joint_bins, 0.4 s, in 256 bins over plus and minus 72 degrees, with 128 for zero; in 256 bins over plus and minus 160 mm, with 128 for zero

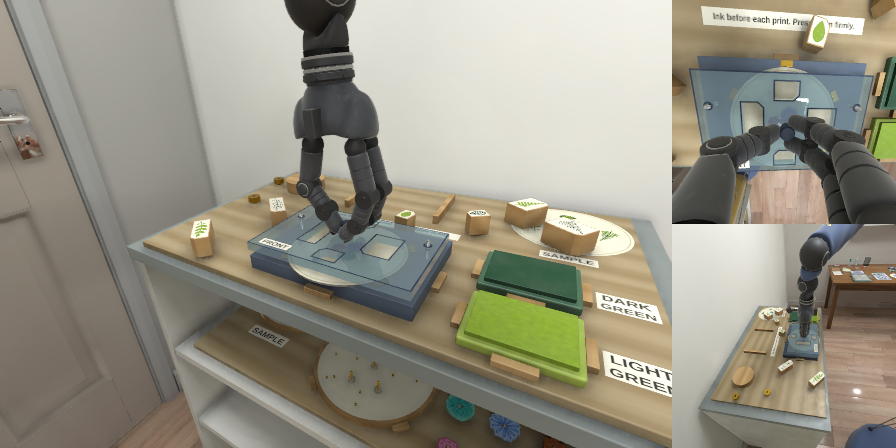R joints 124 47 -131 121 -69 9 -117, 655 -332 81, 1 -7 -100, 7 -99 7, 5, tips 0 -15 176, 15 14 178, -15 11 178. Torso joints 611. Camera 321 -587 276, 70 57 -43, 61 -79 -5

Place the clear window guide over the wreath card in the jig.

127 128 127 128 130 127 128 0 128 128 128 128 128 128 128 128 128 128
